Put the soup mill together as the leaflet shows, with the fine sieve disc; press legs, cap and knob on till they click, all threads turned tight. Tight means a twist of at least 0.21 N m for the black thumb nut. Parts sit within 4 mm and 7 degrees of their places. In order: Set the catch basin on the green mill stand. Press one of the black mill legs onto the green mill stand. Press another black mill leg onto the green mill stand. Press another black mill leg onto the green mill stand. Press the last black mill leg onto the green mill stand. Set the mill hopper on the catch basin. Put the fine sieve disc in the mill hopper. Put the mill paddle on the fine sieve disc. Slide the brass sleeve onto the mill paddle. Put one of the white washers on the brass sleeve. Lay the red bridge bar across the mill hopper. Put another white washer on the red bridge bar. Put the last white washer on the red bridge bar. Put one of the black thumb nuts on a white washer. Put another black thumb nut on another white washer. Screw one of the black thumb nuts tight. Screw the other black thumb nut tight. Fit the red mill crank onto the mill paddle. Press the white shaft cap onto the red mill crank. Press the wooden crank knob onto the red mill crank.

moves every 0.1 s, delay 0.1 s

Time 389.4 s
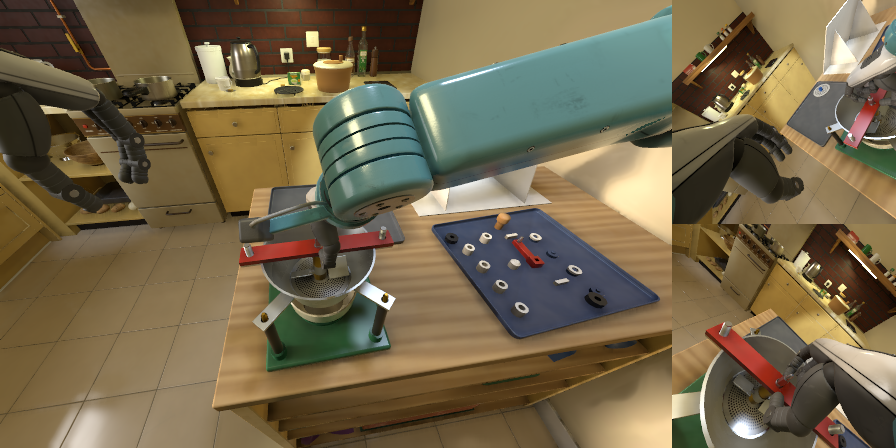C543 R494570312498600498479502598013t519527607i519565608m506545563e574509293 L440536303501600500484500401035t515478624i524428625m506428625e373521260

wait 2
Rt500506497i501493497
Rt500499500i500499500
Ri500501500
Rt500498500i500502500
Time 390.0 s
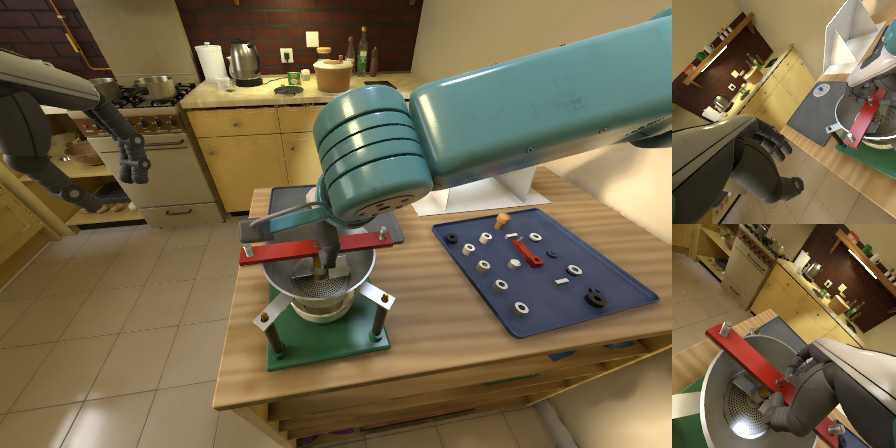C543 R494570312498600498479502598013t519527607i519565608m506545563e574509293 L440536303501600500484500401035t515478624i524428625m506428625e373521260

Rt500498500i500502500
Rt500497500i500503500
Rt499496499i499505499m500499504
Rt498498499m500498507
Rm500498507
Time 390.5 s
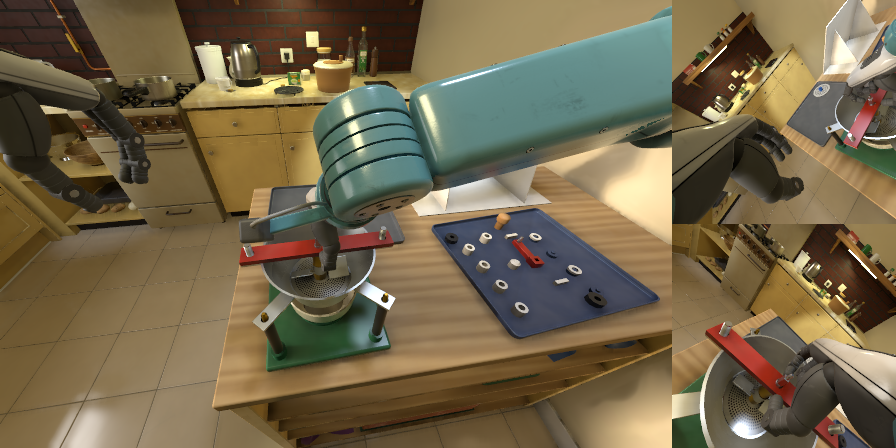C543 R494570312498600498479502598020t519522607i518570608m506544564e574509293 L440536303501600500484500401035t515478624i524428625m506428625e373521260

Ri499501500m500500506
R500496500t499500500i499500500m500501504
R500488500m500501503
R500479500e502488493
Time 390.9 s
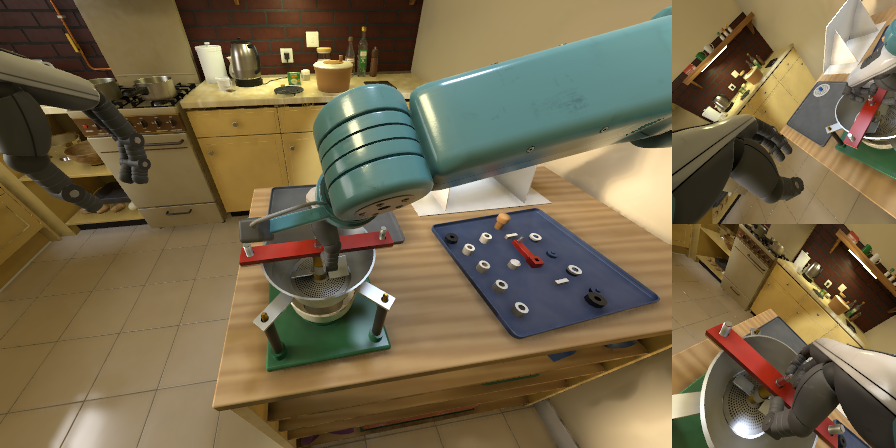C543 R494569312498600498479502598021t517522606i517572608m506543572e574509293 L440536303501600500484500401035t515478624i524428625m506428625e373521260

R500472500m500500501
R500469500
R500472500
R500481500
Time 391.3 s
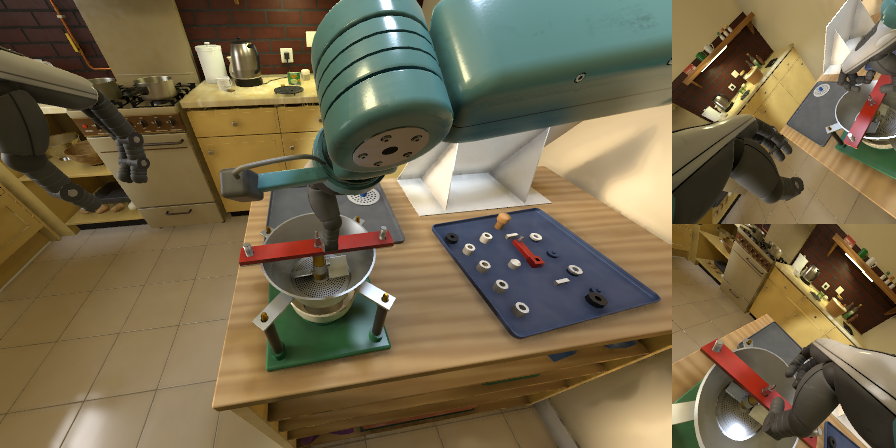C543 R494558312497600498479502598021t517522606i517572608m506543574e575504290 L440536303501600500484500401035t515478624i524428625m506428625e373521260

R500491500
hold
hold
hold
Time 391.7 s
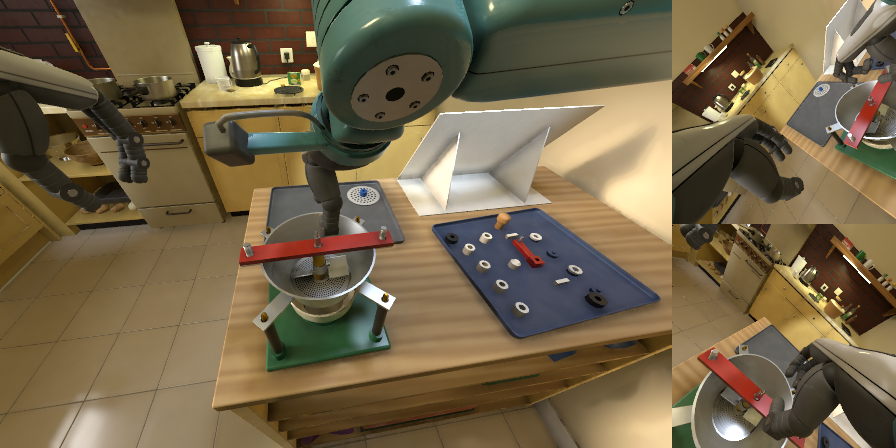C543 R494553312497600498479502598021t517522606i517572608m506543574e575502288 L440536303501600500484500401035t515478624i524428625m506428625e373521260

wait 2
Rt500498504i500503506m500500505
Rt501490513i501514515m499505523
Rt500478517i503525516m498529544
Rt500471512i506525510m499552543
Rt500478504i506517502m500554525
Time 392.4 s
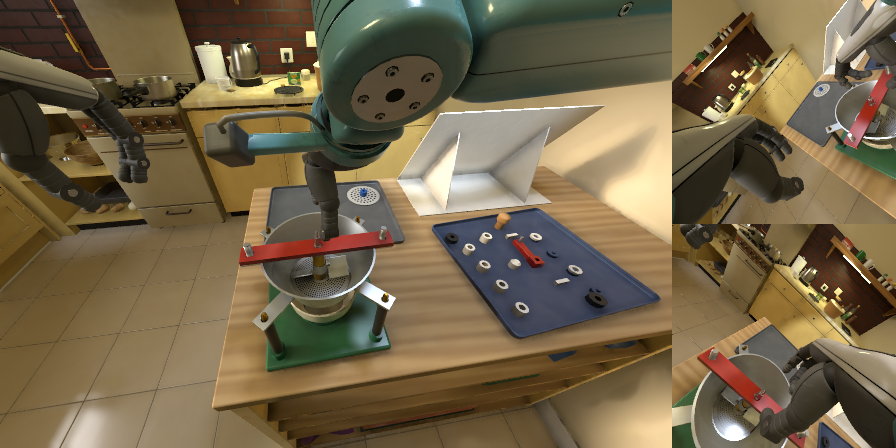C543 R494553312498600498479502598055t517506623i518593625m504558611e575502288 L440536303501600500484500401035t515478624i524428625m506428625e373521260

Rt498489499i504508499m503536506
Rt498496499m502516500
hold
hold
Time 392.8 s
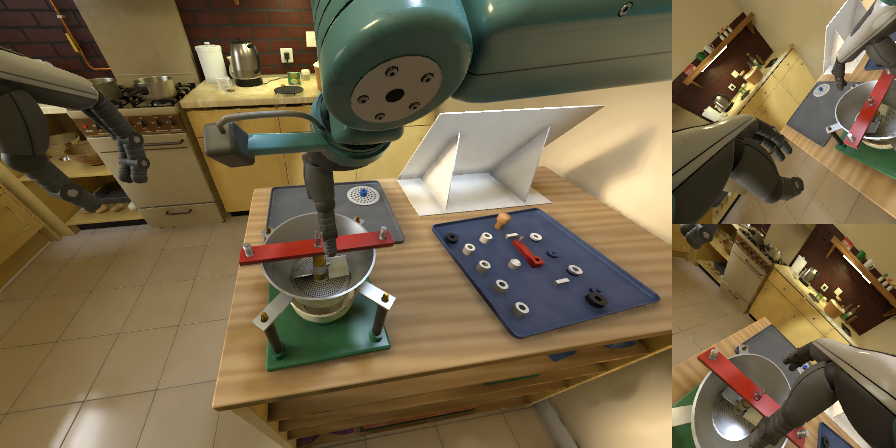C543 R494553312498600498479502598096t515489623i523605624m506605626e575502288 L440536303501600500484500401035t515478624i524428625m506428625e373521260

R512500501500498500500t500502501i500494501m500498500
R526500503500495500500t500507501i500489501m500492500
R541501506500493500500t500512501i501486501m500489500e544511490
R550503508500491500500t500513501i501488500m500489500e552515484
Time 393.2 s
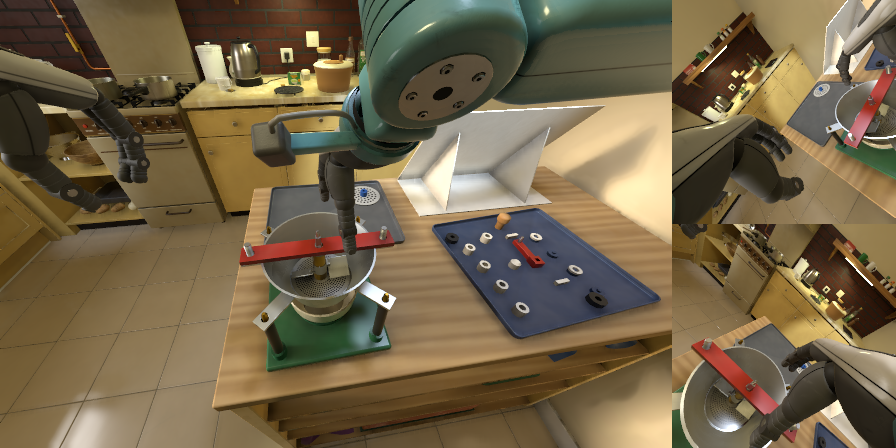C543 R502553313498600498474502597092t515492624i523596625m506600626e581503288 L440536303501600500484500401035t515478624i524428625m506428625e373521260

R554505508500490499500i500489500m500489500
R555507507500490499500i500489500m500488500
R554509507500490500500t500503498i500488500m500488500
R554510508500490500500t500507499i500488500m500488500
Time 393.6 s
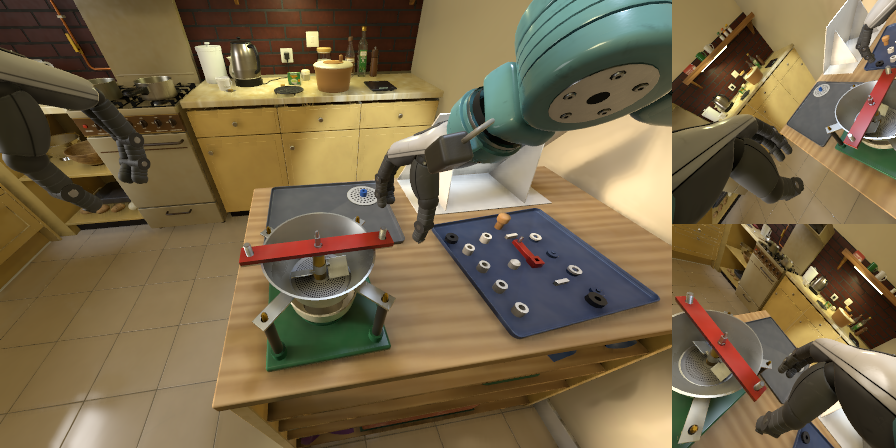C543 R525556316498600498461501592065t516504625i524581626m506586626e604512280 L440536303501600500484500401035t515478624i524428625m506428625e373521260

R555511508500491499500t500510500i500493500m500488500
R554512508500491499500t500511500i500494500m500492500e533524465
R553513508500490499500t500511500m500494500e529522464
R553514507501490499500t500511500m500496500e523521466
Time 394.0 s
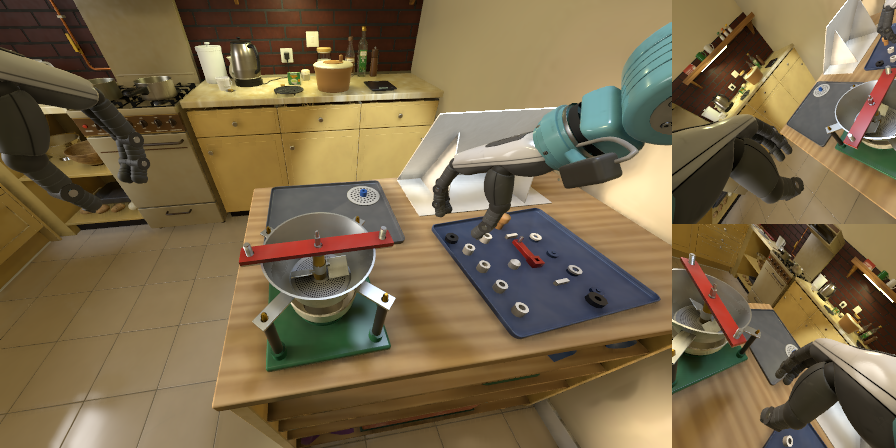C543 R548560319499600498448501586042t516515625i524571626m506572626e622524266 L440536303501600500484500401035t515478624i524428625m506428625e373521260

R553516507501490499500t500502499i500497499m500496499
R553517507500490499500t500508498i499494499m500494498
R553518508500490499500t499503500i500501500m500500499
R552518508501490499500t500507499i500498499m500498499
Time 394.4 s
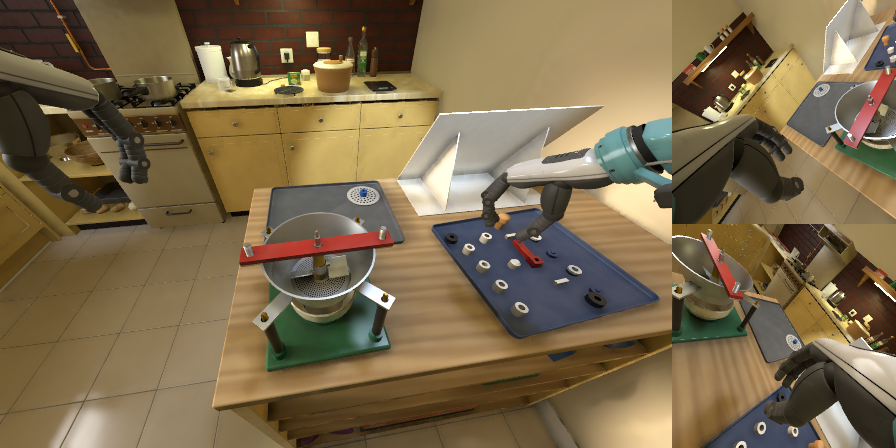C543 R571567323499600498436501577028t516524623i523566625m506567624e630533252 L440536303501600500484500401035t515478624i524428625m506428625e373521260

R552519507501490499500t500499501i500503500m500503501
R551521507500489499500
R551522507500489499500
R550523507501490499500t500499500
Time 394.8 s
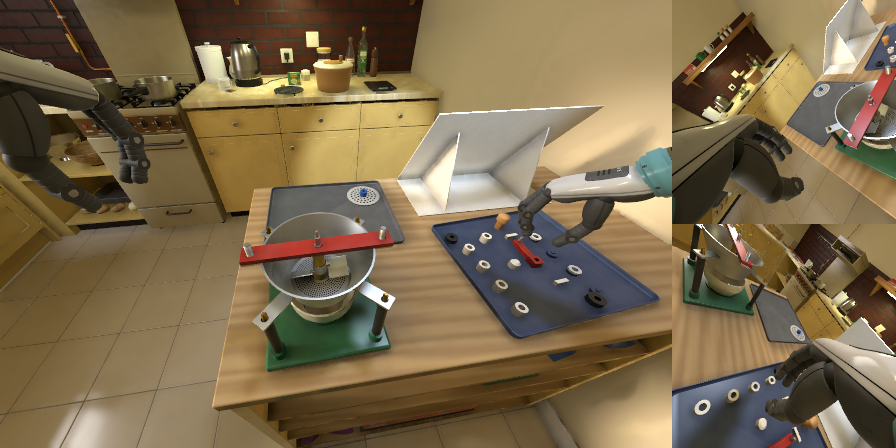C543 R593576326500600499425501567029t515525624i523569625m506569625e633538246 L440536303501600500484500401035t515478624i524428625m506428625e373521260

R550523507501490499500
R549524507500490499500e497501512
R549526507500492499500
R548526507501494499500
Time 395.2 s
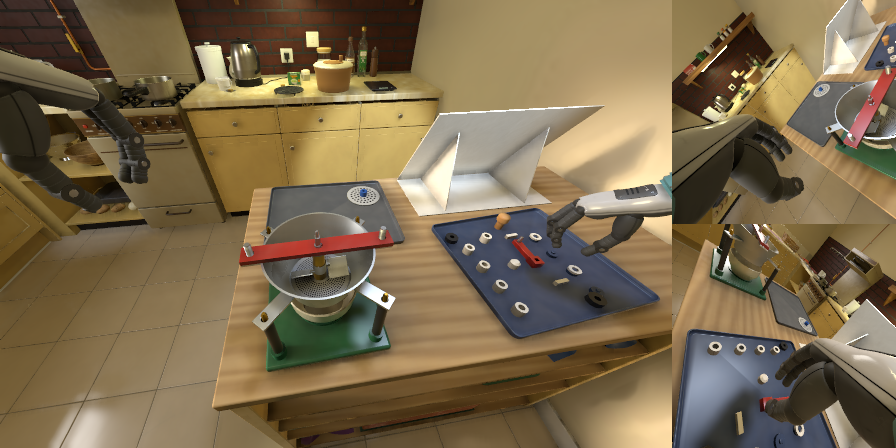C543 R614586329500600499417500555030t515524624i523569625m506569625e632540248 L440536303501600500484500401035t515478624i524428625m506428625e373521260

R542524506
R533520505
R521513503500500499500
R510506502
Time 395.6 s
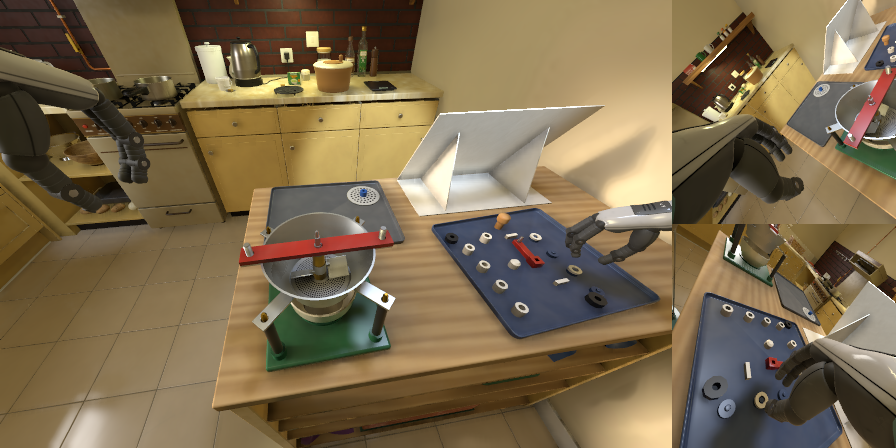C543 R630596332500600500415500552030t515524624i523569625m506569625e629543255 L440536303501600500484500401035t515478624i524428625m506428625e373521260

R504502501
hold
hold
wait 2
R496507498
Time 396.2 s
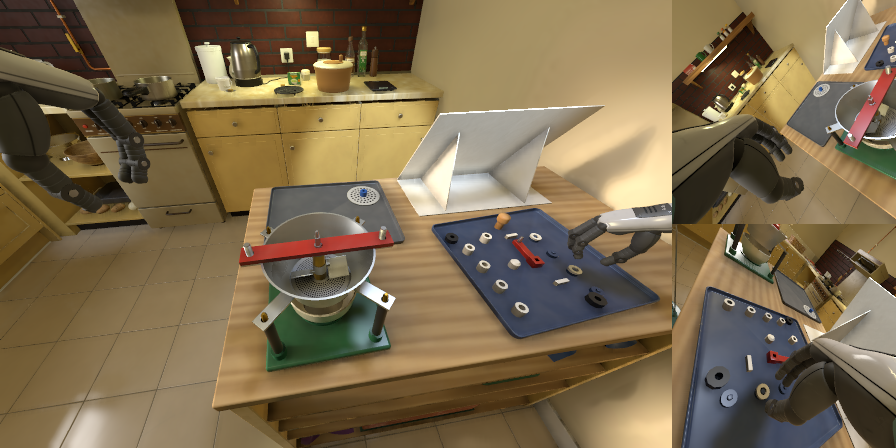C543 R632597332500600500415500552030t515524624i523569625m506569625e629544257 L440536303501600500484500401035t515478624i524428625m506428625e373521260

R492516497
R494522498
R497521499
R499515500
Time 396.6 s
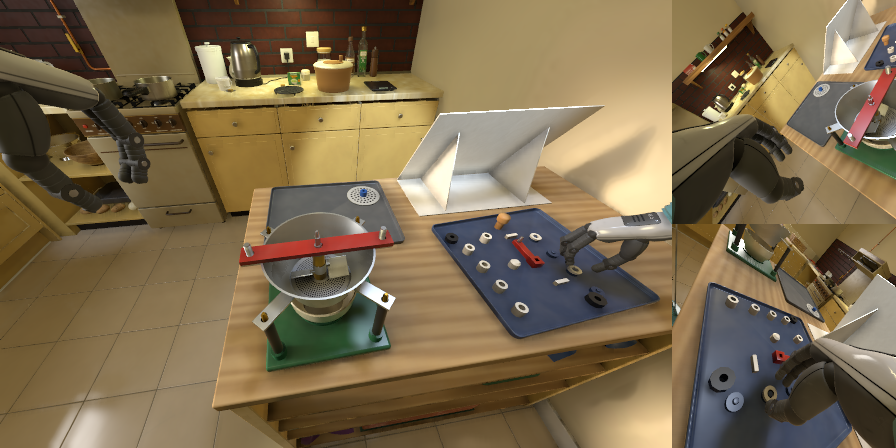C543 R630602331501600500415501552030t515524624i523569625m506569625e629545256 L440536303501600500484500401035t515478624i524428625m506428625e373521260

R499507500t500502500i500499500m500497500
R500503500t500505500i500497500m500495500
Rm500495500
R500501500t500504500i500497500m500495500
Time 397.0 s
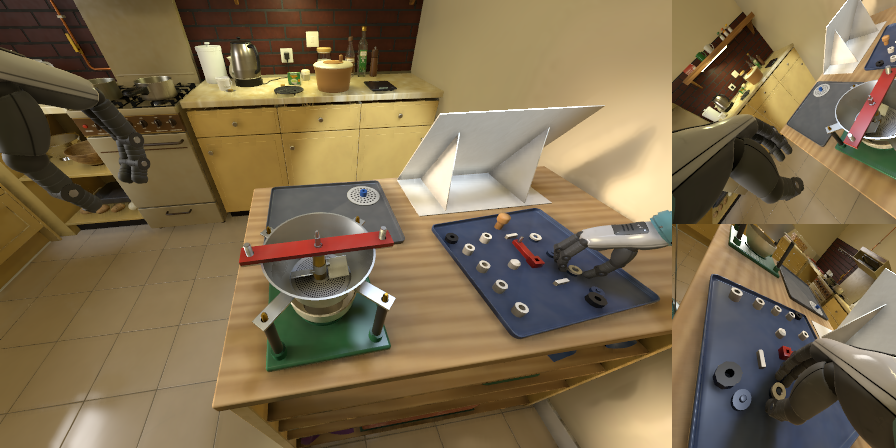C543 R629607331500600500415500552027t515526624i523568625m506567625e629547256 L440536303501600500484500401035t515478624i524428625m506428625e373521260

Rt500504500i500497500m500495500
Rt500504500i500497500m500495500
Rt500499500i500497501m500501500
Ri500497501
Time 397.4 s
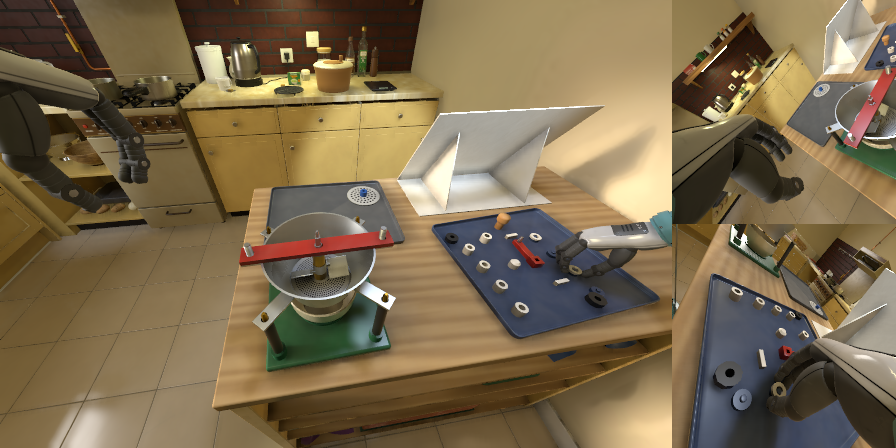C543 R629607331500600500415500552019t515529625i523564625m506562626e629547256 L440536303501600500484500401035t515478624i524428625m506428625e373521260

Ri500496500
R500499500i500494500
R497491500500499500500i500493500
R491481499500498500500t500503499i500498499m500499499
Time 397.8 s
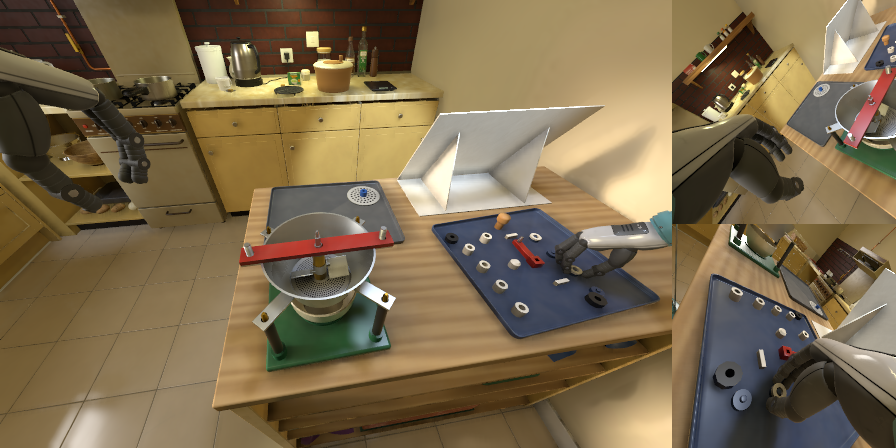C543 R629606331500600500415500552020t515528624i524561626m506564626e629547256 L440536303501600500484500401035t515478624i524428625m506428625e373521260

R477472497500496500500t500508499i500498499m500496499e504487490
R464468495500494500500t500507499
R456468494500493501500i499498499
R454471493499493501500t500506499i499497499m500496499
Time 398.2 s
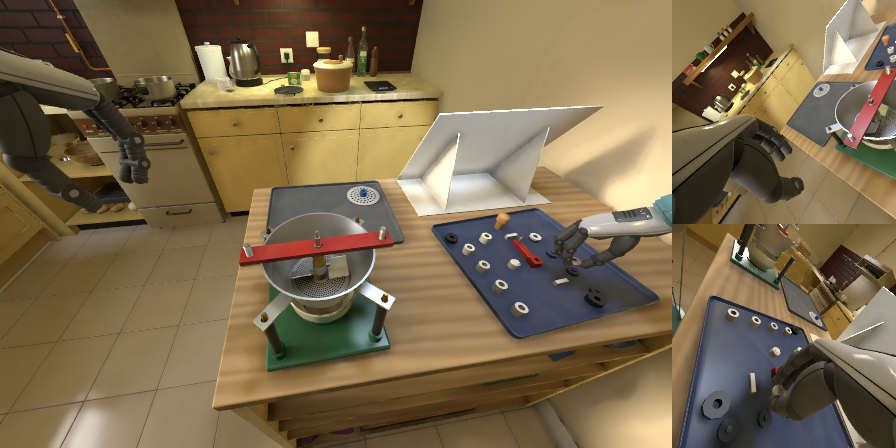C543 R620596330501600500412500547016t515530624i524558626m506563625e631543253 L440536303501600500484500401035t515478624i524428625m506428625e373521260

R453472493500493500500t500507498
R452473493500493500500m500495498
R451474493500493501500t501509498i499496499
R450475494500493501500e497491508
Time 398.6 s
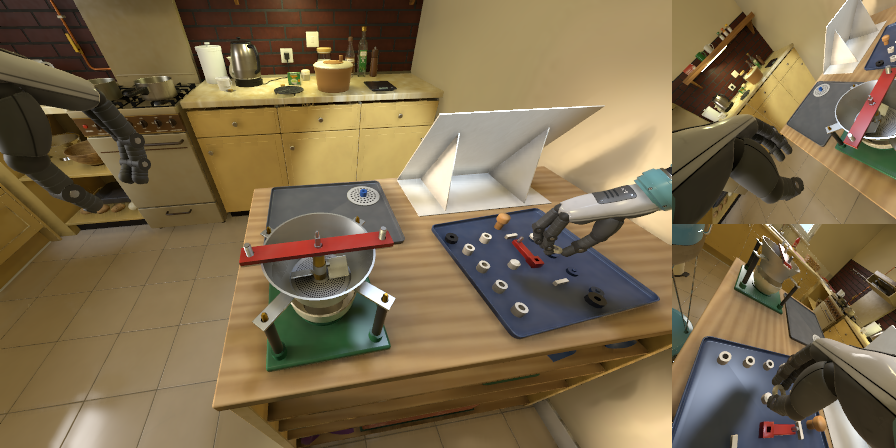C543 R600584327501600500407501538015t515530624i524558625m507563626e631540251 L440536303501600500484500401035t515478624i524428625m506428625e373521260

R451477493500493501500e496489510
R450477493500493501500
R450478493499493501500
R449478493499493500500
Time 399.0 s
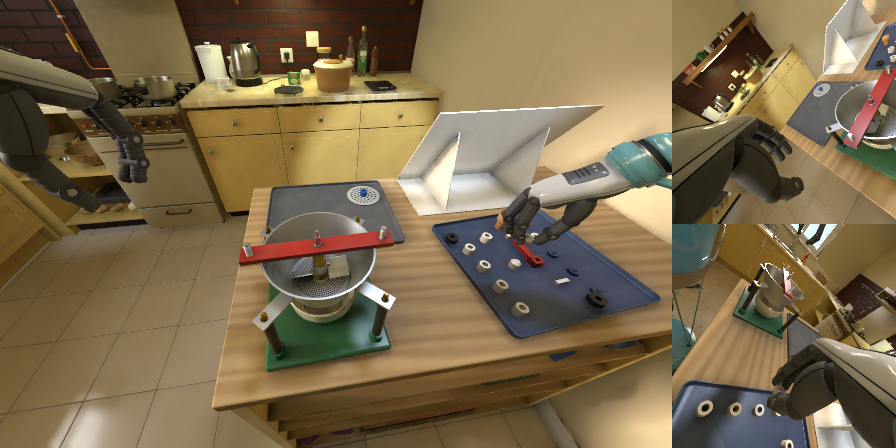C543 R579573323501600501404500528015t516530624i523558626m507562625e629536255 L440536303501600500484500401035t515478624i524428625m506428625e373521260

R449479493500493500500
R449480493500493501500t500509497i500496498m499494498
R449482493500493501500e484485523
R448482493500493501500t500510497e480482525
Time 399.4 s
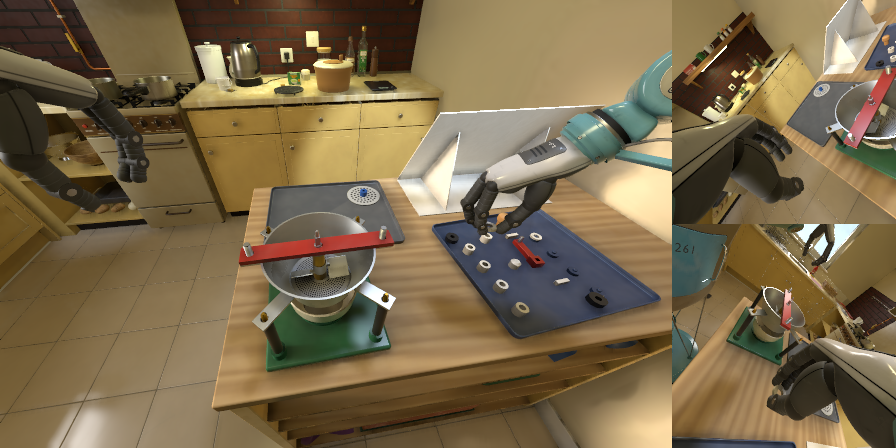C543 R557564320501600500402501518015t516530624i523558625m507562625e624531265 L440536303501600500484500401035t515478624i524428625m506428625e373521260

R448483492500493500500i499497499
R447485492500493500500
R447485493500493501500
R447486493500493501500e468485525
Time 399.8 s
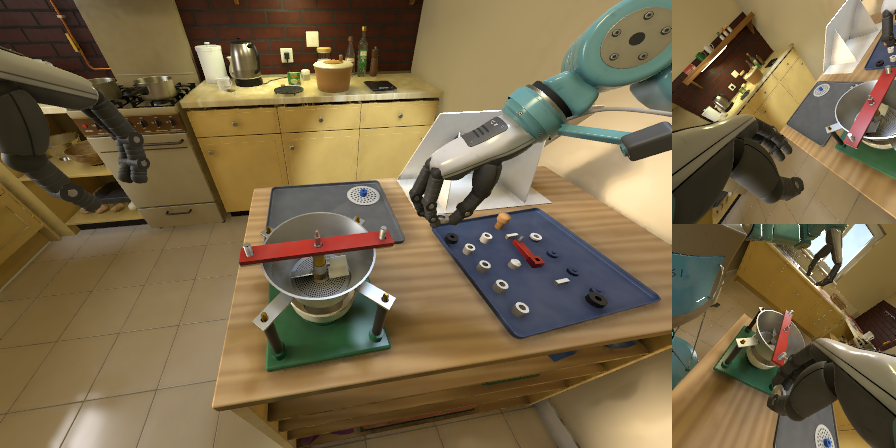C543 R535557317501600500400501507014t516530624i524558625m506562625e614524276 L440536303500600500484500401035t515478624i524428625m506428625e373521260

R447488492500493501500e465483523
R446490492500494500500e462485522
R446492493501494500500e460489521
R446494493501493501500e457490519
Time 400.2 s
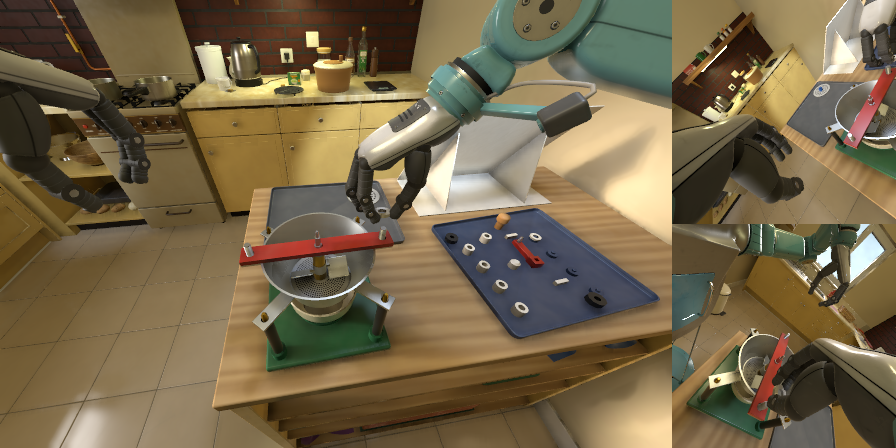C543 R512552313501600500400501497014t516531624i523558625m506562625e598518287 L440536303500600500484500401035t515478624i524428625m506428625e373521260

R446496492500493501500e454492517
R445500492500493500500e451494515
R445505492500495500500e453498512
R448509492e455498508
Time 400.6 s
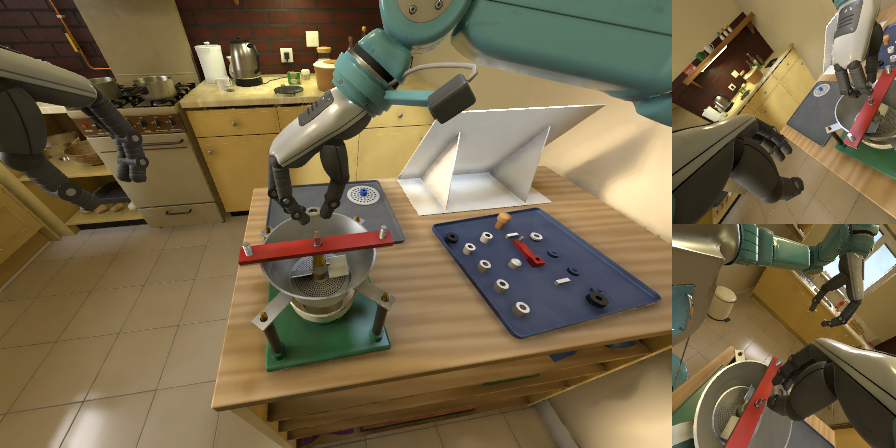C543 R488550310501600500401501487014t516531624i523558625m506562625e578514294 L440535303500600500484500401035t515478624i524428625m506428625e373521260

R457515493
R468518496501500501500
R482514498
R493507499
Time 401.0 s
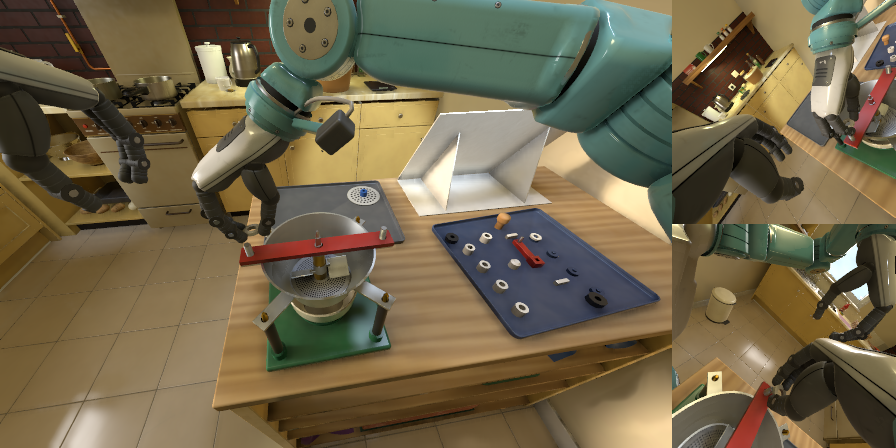C543 R470556307501600500401501485014t515531624i523558625m506562625e562515297 L440536303501600500484500401035t515478624i524428625m506428625e373521260

R499502500
hold
Rt499510497i500497499m500494497
hold
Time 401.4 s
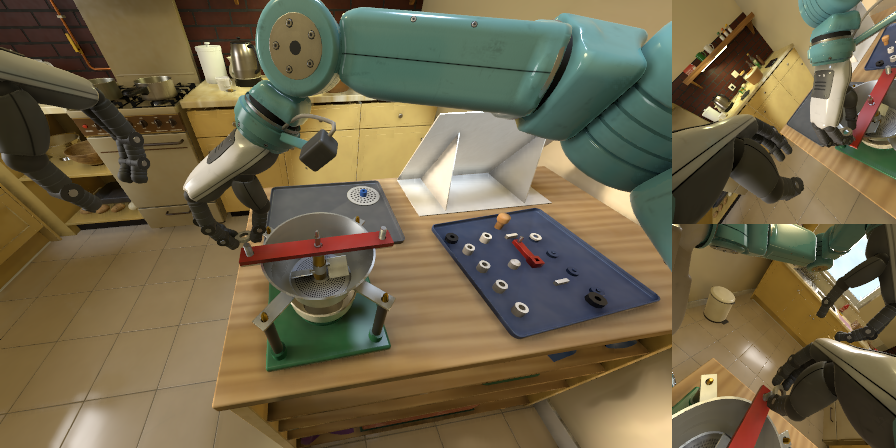C543 R468558307501600501401501485014t515531624i523558625m506562625e560516297 L440536303501600500484500401035t515478624i524428625m506428625e373521260

hold
R501501498505500502500
R501501496510500504500
R502501495512500504500
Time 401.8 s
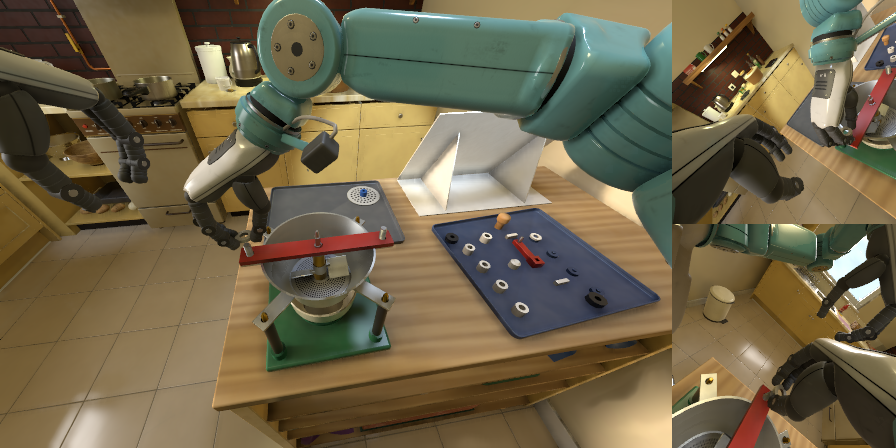C543 R468558307499600503401500485014t515531624i524557625m506562625e561515297 L440536303501600500484500401035t515478624i524428625m506428625e373521260

R502501495512500504500e509485493
R501503497
R500505499
R500506500500500500500
